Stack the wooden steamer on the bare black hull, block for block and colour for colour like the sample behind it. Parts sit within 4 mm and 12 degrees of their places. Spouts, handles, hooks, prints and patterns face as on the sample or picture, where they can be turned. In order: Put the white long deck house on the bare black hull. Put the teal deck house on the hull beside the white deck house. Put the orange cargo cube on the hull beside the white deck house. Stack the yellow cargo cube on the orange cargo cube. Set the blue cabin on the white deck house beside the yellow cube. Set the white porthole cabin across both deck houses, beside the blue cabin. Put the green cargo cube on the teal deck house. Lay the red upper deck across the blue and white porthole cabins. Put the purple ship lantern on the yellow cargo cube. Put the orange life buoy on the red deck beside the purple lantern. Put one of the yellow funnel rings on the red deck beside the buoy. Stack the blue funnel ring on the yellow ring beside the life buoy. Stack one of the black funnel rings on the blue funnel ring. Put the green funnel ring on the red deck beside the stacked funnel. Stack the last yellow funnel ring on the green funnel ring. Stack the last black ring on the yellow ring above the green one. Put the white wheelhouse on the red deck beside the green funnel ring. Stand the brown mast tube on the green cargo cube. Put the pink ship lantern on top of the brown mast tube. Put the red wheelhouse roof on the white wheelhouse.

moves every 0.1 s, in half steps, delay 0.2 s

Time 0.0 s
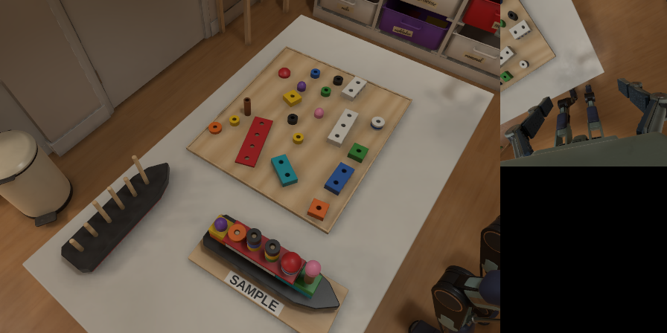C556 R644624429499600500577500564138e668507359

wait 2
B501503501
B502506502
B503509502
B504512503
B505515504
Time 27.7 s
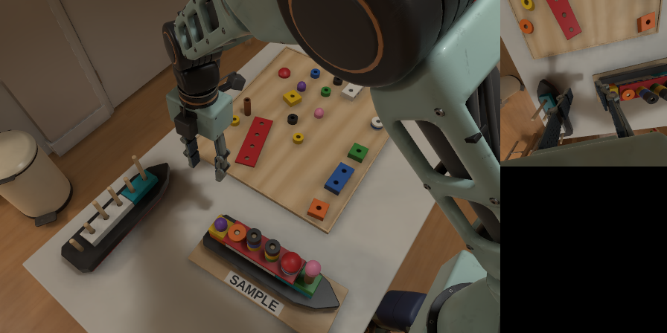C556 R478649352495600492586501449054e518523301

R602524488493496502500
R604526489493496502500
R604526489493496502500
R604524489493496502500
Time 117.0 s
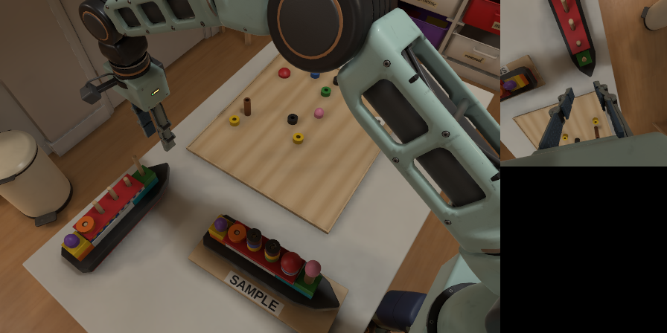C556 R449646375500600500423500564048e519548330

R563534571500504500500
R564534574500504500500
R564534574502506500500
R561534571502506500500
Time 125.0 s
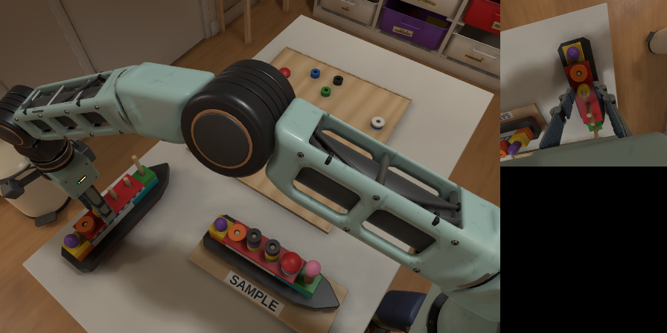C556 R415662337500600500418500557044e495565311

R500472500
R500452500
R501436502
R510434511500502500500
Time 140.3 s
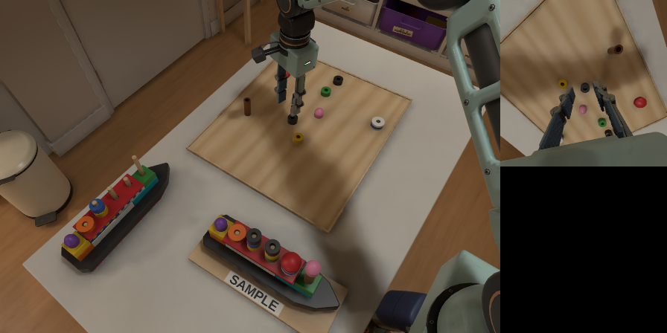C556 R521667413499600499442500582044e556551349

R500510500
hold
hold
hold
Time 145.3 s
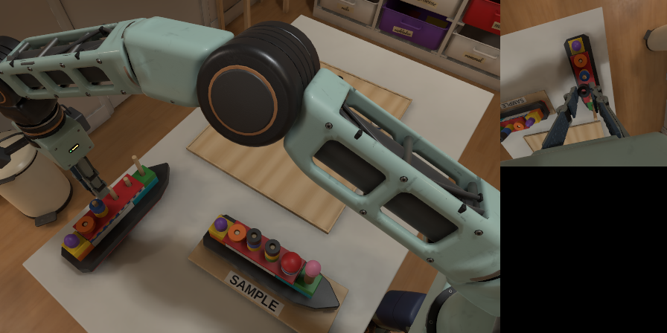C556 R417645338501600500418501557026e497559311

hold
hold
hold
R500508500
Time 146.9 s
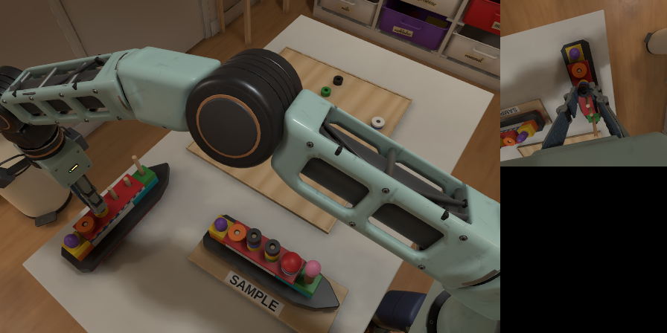C556 R415654337500600500418500557030e496562311

hold
R500498500
R500488500
R502474500
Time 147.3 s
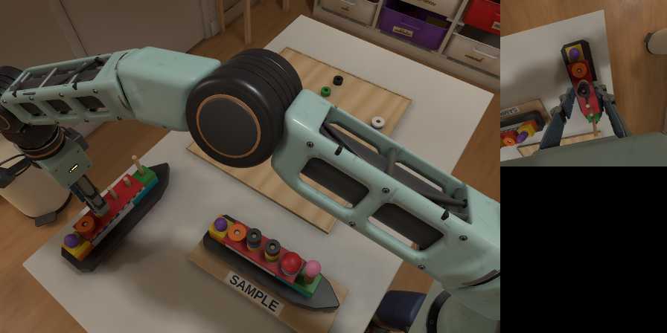C556 R415654337500600500418500557044e496562311

R507458506
R514452512
R535462527500502500500
R557476543
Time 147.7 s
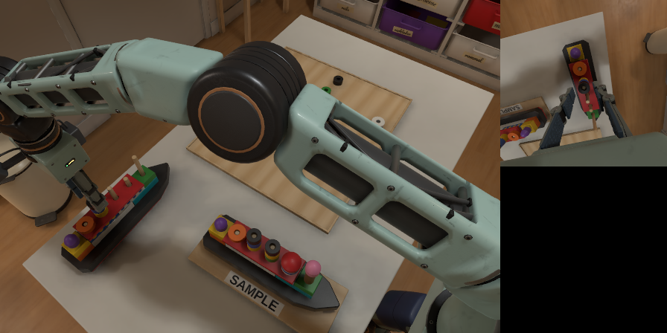C556 R417646338500600500418500557044e498557311

R574486558500504498500
R580494561500506498500
R581500563500506498500
R583500564502506499500
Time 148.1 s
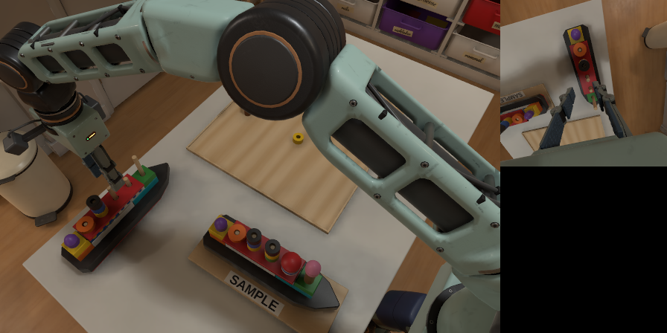C556 R431642350500600501419500559044e509546317

R585502564502508499500
R580506561500506498500
R581512563501506496500
R580516561500508498500
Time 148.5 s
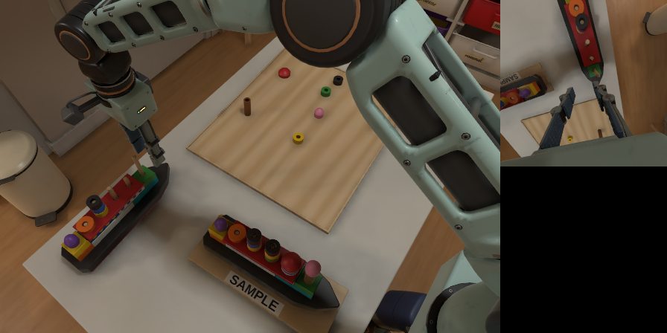C556 R450643364501600502422500563044e520539323

R584516562502508499500
R581516563502506499500e542496529
R583518564503508497500
R583520564500508498500
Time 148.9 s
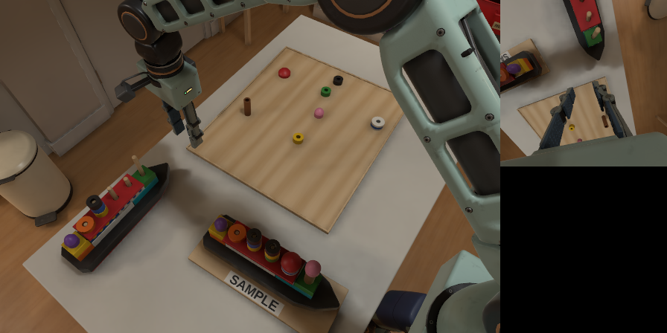C556 R465646376502600503426500567044e529537329

R584518562500508498500
R583518564502506499500
R583518564502506499500
R582516561502508499500
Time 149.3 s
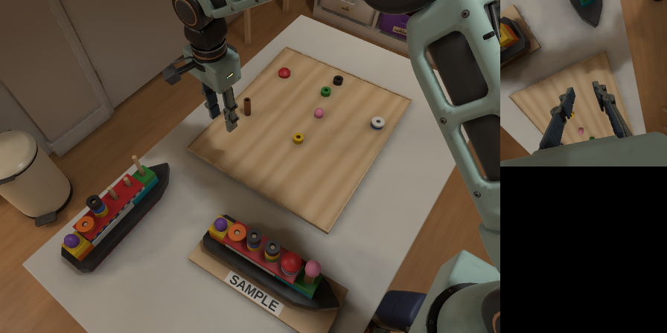C556 R484650390503600503430500571044e537538335

R581518563503508497500
R581518563501506496500
R581518563500508498500
R582518561502508499500
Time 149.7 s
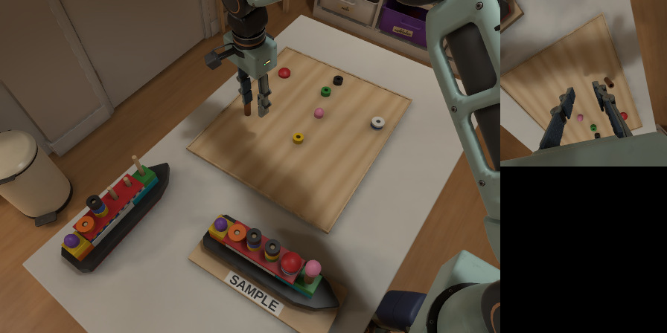C556 R502654404505600505433500575044e545542341

R585518564502508499500
R581518563502506499500
R581518563502506499500
R583518564502506499500
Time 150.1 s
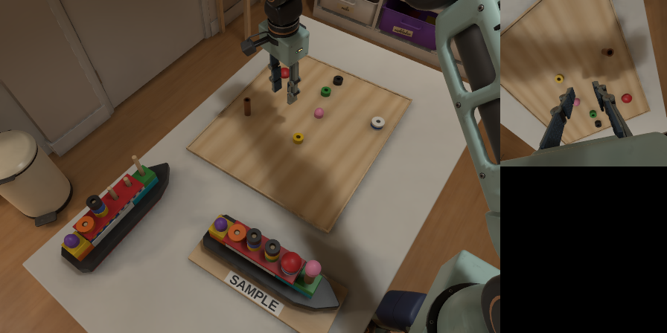C556 R520658418506600505438500578044e552548347

R582520561502506499500
R578524560502504499500
R566532551
R550540539500502498500
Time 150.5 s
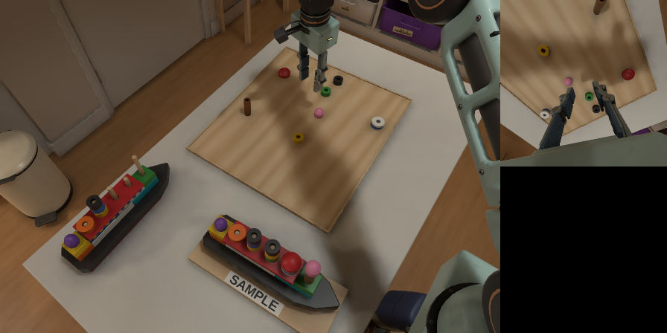C556 R540663433508600505441500581044e560559353

R528538521
R510530509
R503516503
R500504502502500500500
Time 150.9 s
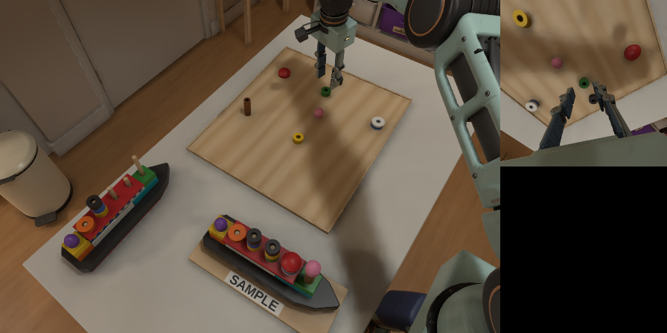C556 R547670439508600505442501582044e562570356

hold
R500500500
R500502500
R500510500
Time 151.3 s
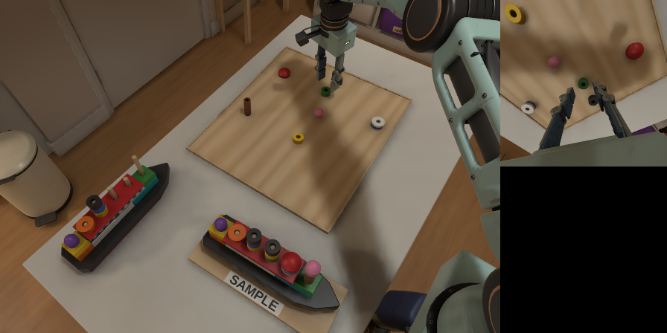C556 R547671439508600506442500582044e562570356

R498520500
R498530500
R498536500
R498530501
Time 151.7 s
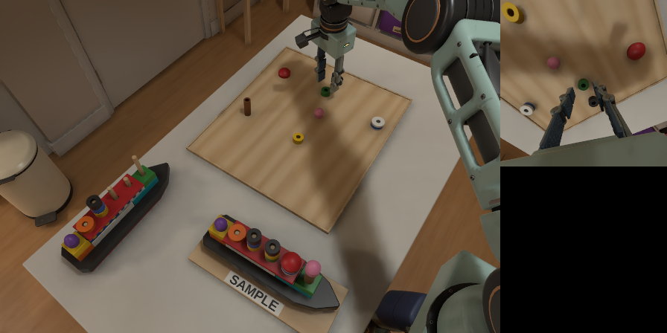C556 R547675439508600506442500582044e561573356

R500522500
R500510500
R500504500
hold
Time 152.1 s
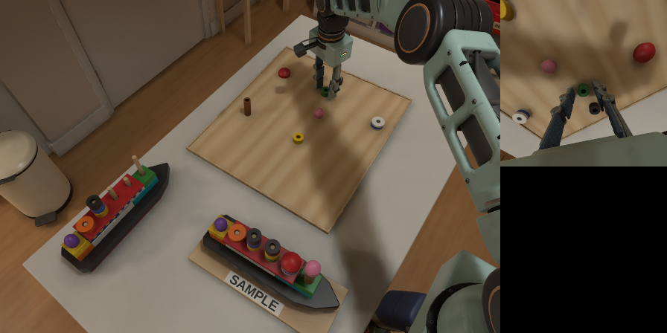C556 R547680439508600506442500582044e561576357

hold
R500500500500500500470
hold
hold
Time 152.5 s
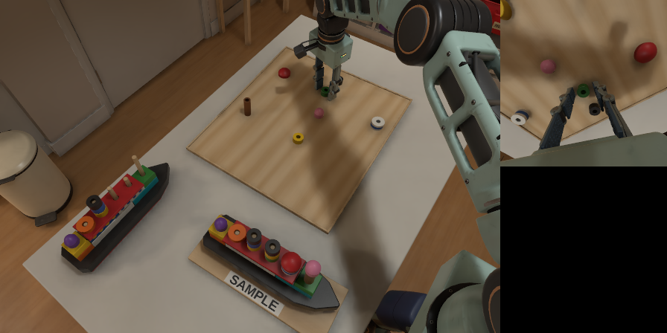C556 R547680439508600506442500582043e561576357

hold
hold
hold
R498498500
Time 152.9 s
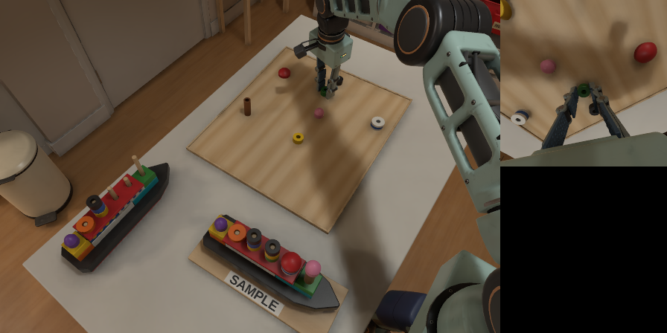C556 R547680439508600506442500582027e561576357

R498486500
R497472497
R484456488
R467450475500498500500
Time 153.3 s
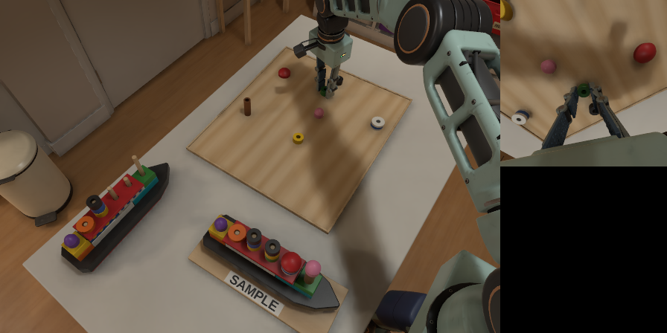C556 R546677439508599506442500582026e561574357

R444456459
R425464444498496500500
R416472438498494500500
R415474436500492500500
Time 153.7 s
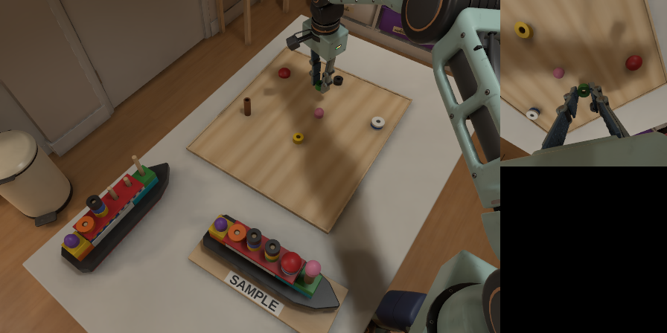C556 R537669432508599506441499581026e556560352

R413474435500492500500
R413474435498492501500
R413476435498492501500
R414476438498492500500
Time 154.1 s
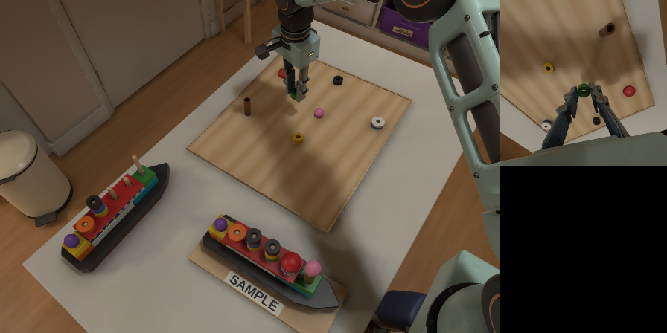C556 R518663418508599507436499577026e548548345

R413474437500492500500
R415474436500492500500
R415474436498492500500
R416476438498494500500
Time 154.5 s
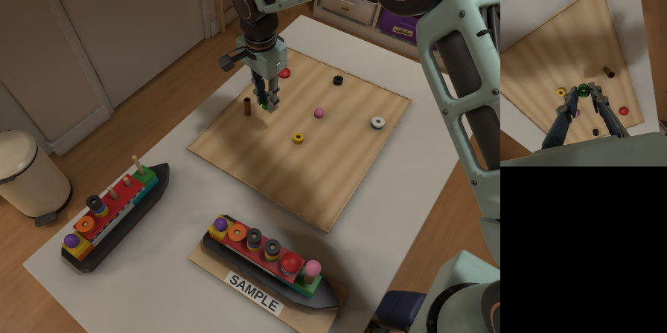C556 R497657402507599508431500573026e539542338

R413476437500494502500
R413474437500492502500
R415474436498492500500
R414476438500492500500
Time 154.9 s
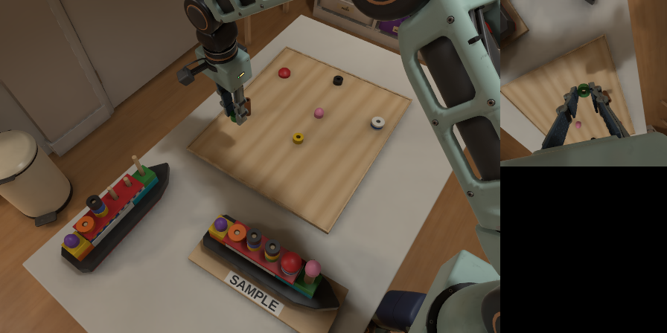C556 R480652390507599508428500569026e530539331

R414476438500492500500
R416476438500492500500
R413476435500492500500
R413478435500492500500
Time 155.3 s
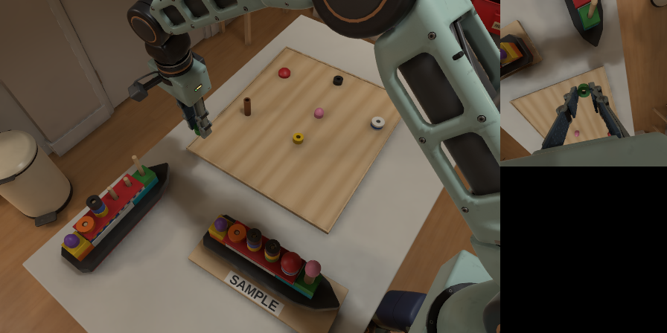C556 R462646376507599508424500565026e521539325

R413482435500492502500
R413488437500492502500
R411498437500492500500
R413506437500494500500
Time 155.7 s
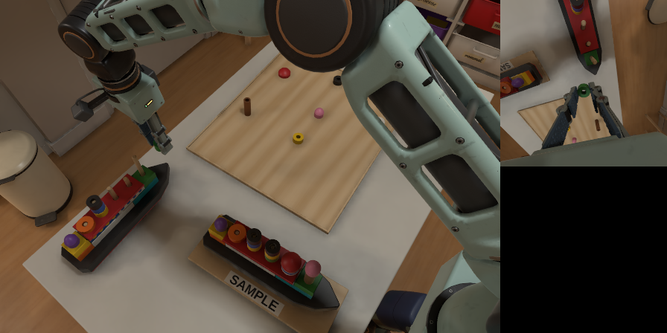C556 R443642361506600508420500560026e511544318

R424514442
R437520454
R458526471
R479526486
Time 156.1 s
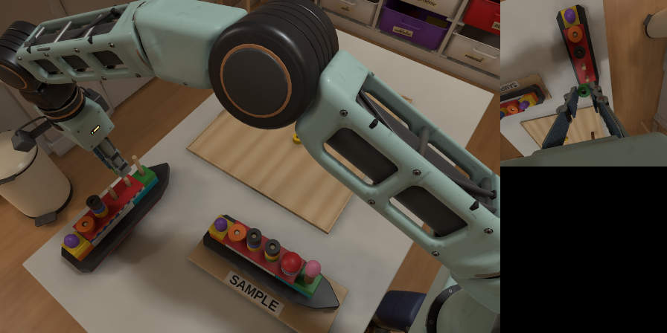C556 R425643348506599508418501557026e499555311

R493516496500498502500
R500504500
hold
hold
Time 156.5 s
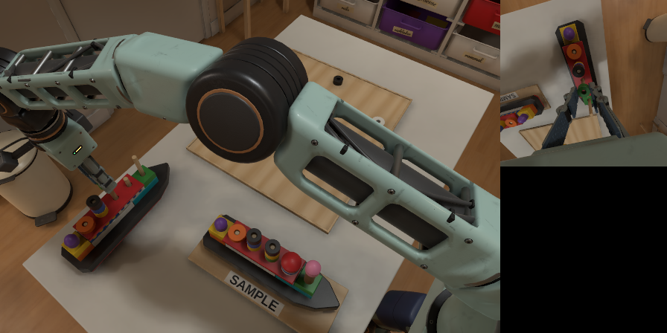C556 R420648345506600508418500557026e497558310

R500508500
R500514498500500498500
R502518499
R500518500
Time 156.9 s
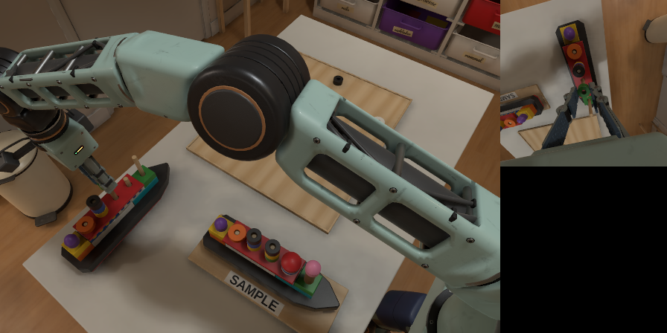C556 R421649345506600508418500557026e497559310

R500524502
R500530500
R500536500
R500540500
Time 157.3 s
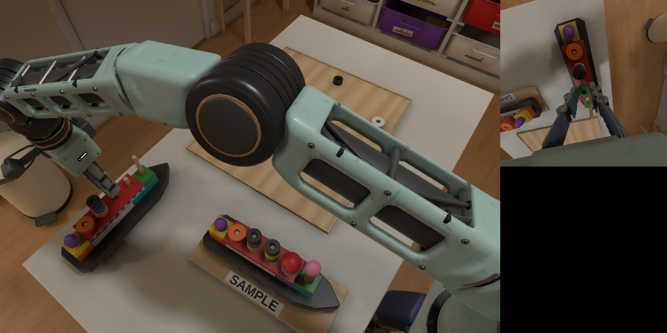C556 R421653345506599508418501557026e496561311

R500534500
R500520500
R500508500
hold
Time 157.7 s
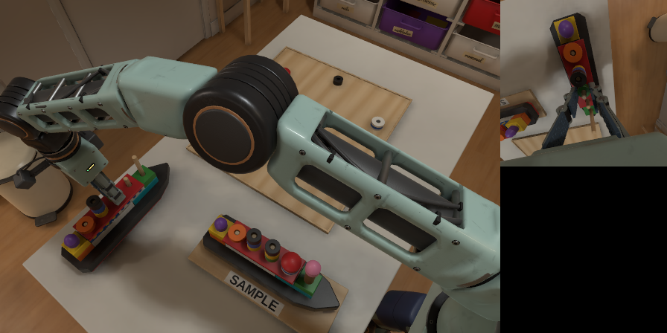C556 R421661345506599508418501557026e495565311

hold
R500502500500500500517
hold
hold
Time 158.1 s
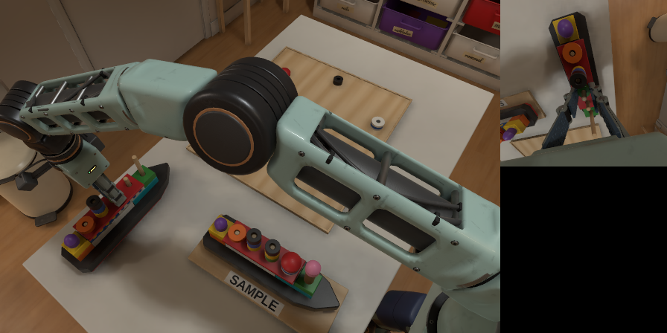C556 R421662345506599508418500557028e495565311

hold
R500496498
R500486500
R500472500
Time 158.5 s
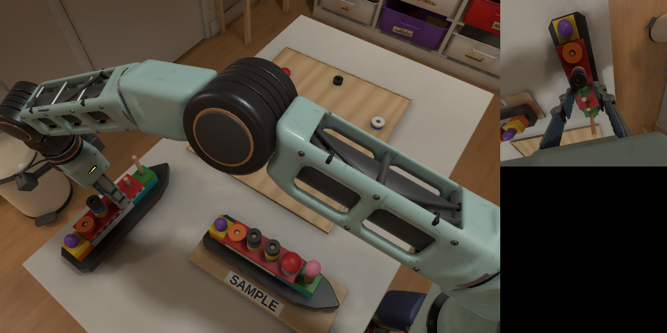C556 R421662345506599508418500557044e495565311

R500454500
R502438500
R509436504
R520442511500502500500
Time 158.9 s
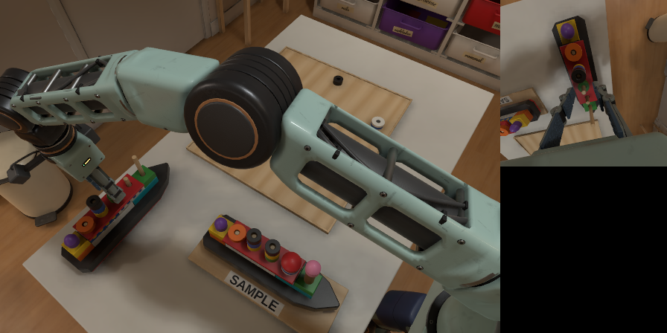C556 R421652345506599508417500557044e497560311

R544458523500504500500e538448522
R566474533498504500500
R583488541498506501500
R588496544498508501500
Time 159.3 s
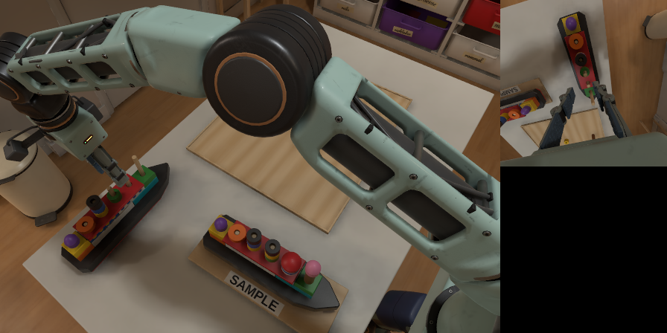C556 R430643349506600508419500558044e505548314

R588498544498510501500
R582502543496510501500
R585510542496510499500
R583520541498508500500
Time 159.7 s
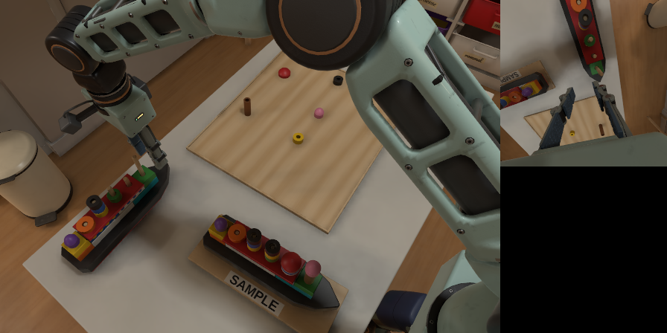C556 R451642360505600505424500565044e518537320

R585524542498508501500
R588526544498510501500
R588526544498510501500
R590526545498510501500
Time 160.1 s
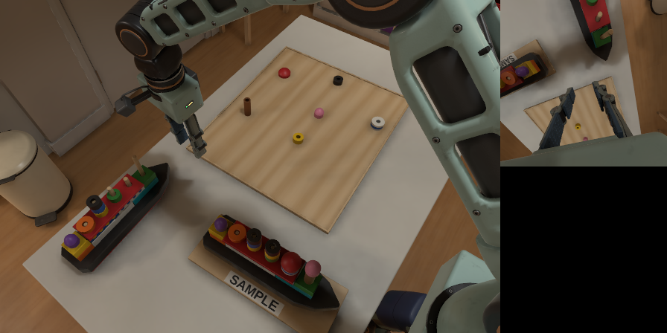C556 R468647369504600504428500569044e528533325

R590526545498510501500
R588526544498510501500
R587526546500510502500
R590526545500510502500
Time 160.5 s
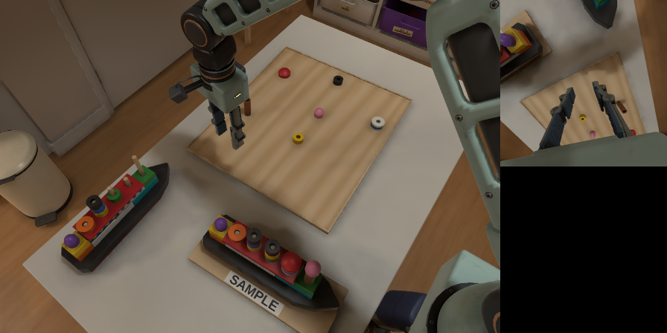C556 R490654380502600502434500575044e539532330

R592526545498510501500
R588528544498510501500
R586530544500508502500
R582532543500506502500
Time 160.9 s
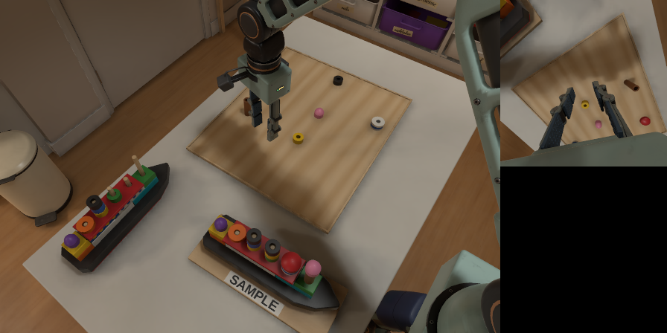C556 R507659389501600500439500579044e549533336

R569538536500504500500
R553544528500502500500
R528540513
R513530505
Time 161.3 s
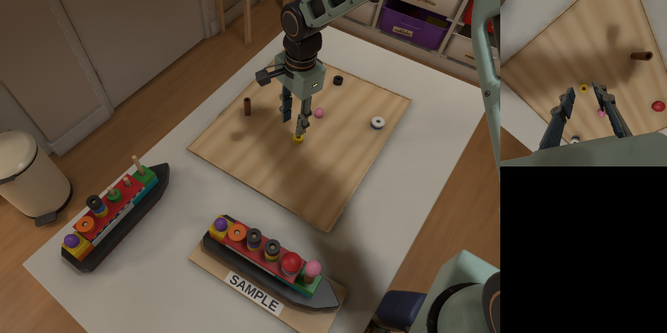C556 R522667397500600500442500581044e557539342

R503516503
hold
hold
hold
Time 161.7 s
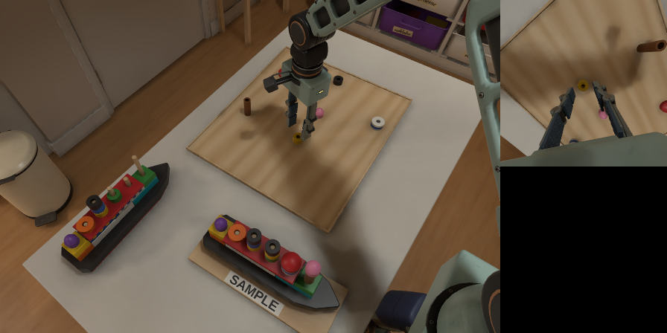C556 R524672398500600500442500581044e557541343

R500510498
R502522499
R502532499
R500534500
R500528500
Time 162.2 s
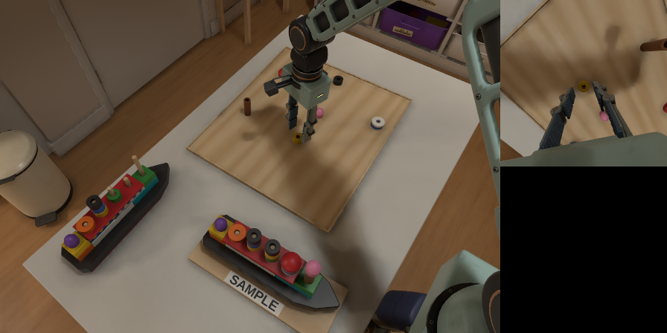C556 R525676398500600500442500581044e556544345

R500520500
R500510500
hold
hold
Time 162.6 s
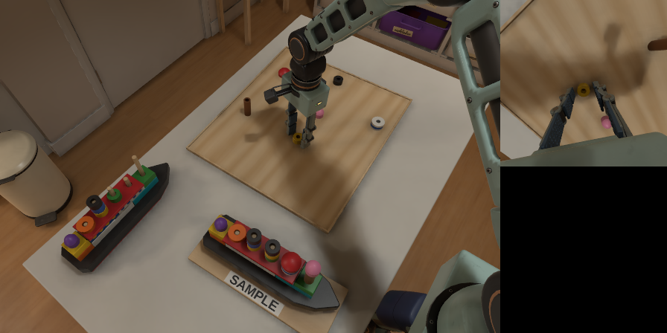C556 R525681398500600500442500581044e556547346

hold
R500500500500500500470
hold
hold
hold
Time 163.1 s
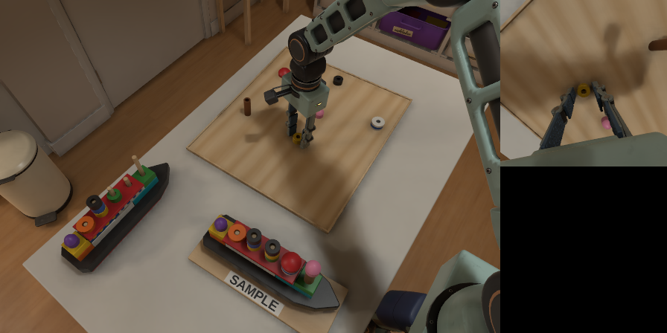C556 R525681398500600500442500581030e556547346

hold
hold
R500494500
R500480500
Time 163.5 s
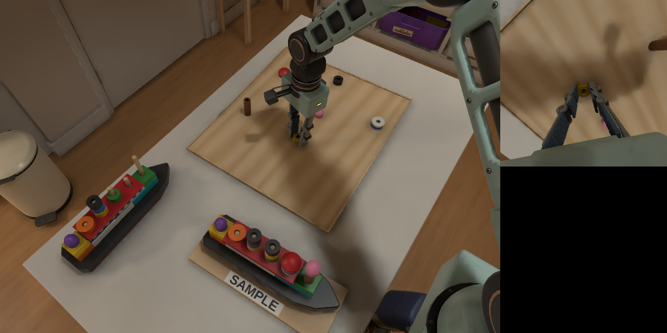C556 R525681398500600500442500581026e556547346

R491464496
R476450488
R452448476500498500500
R430452466500494500500
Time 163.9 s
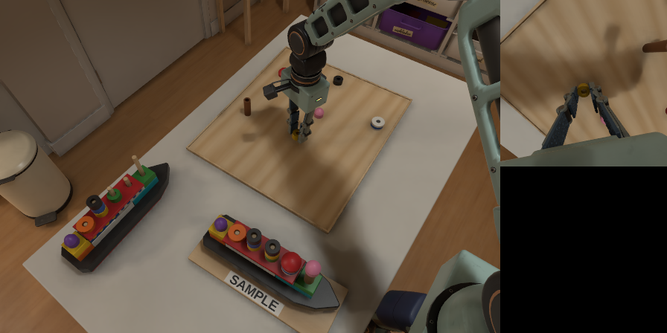C556 R522673396500600500442500581026e556542343

R414458458500492500500
R410464455499492498500
R412466456498490500500
R410466457500488500500
